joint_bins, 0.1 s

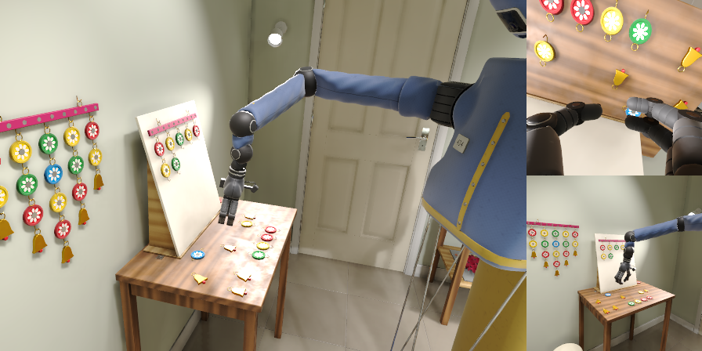R joints 94 48 -109 103 -70 -12 59, 790 -327 125, 18 -5 -98, 8 100 -4, 34, tips 0 -29 159, 15 27 160, -15 27 160. Torso joints 761. Base. Camera 770 806 720, -9 -93 -35, -100 7 6

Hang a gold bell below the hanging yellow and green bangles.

123 126 128 123 128 134 128 58 128 128 128 128 128 128 128 128 128 128 128 128 128
